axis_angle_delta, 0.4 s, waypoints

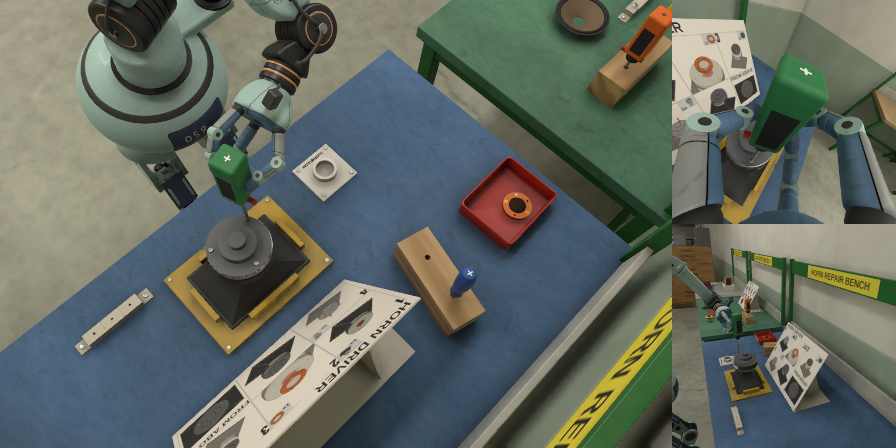R 379 -111 1159, 27 -91 -31, -96 -25 -9, 36, tips 0 -36 146, 18 14 144, -9 17 141. Base. Camera 769 -290 1909, -27 29 -92, 71 70 1

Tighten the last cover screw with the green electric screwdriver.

position: 0.0 0.0 -0.6; rotation: 0.29 0.95 -0.07 1.0; gripper: 2.1; thumb: -0.1 2.5 -1.0; index: -1.1 -1.5 -0.7; middle: 0.5 -1.2 -0.4
